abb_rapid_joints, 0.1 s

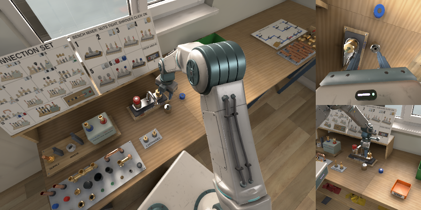R joints -57 48 0 89 0 43 52, 373 483 127, 0 1 -100, 8 -100 -1, 52. Torso joints 588. Base. Head 41 58. Camera -25 195 796, 40 35 -85, 66 -75 0
MoveAbsJ [-57.1,47.6,-0.1,89.0,0.1,43.0,52.2], vmax, fine, tool0;
g_MoveTo 52.3;
Set_torso [587.6];
Set_base [0.0,0.0,0.0];
Set_head [41.1,58.0];

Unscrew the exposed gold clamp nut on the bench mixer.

MoveAbsJ [-59.8,50.5,-2.5,80.3,2.4,48.8,60.9], vmax, fine, tool0;
Set_base [-0.1,0.0,0.0];
Set_head [41.0,57.9];
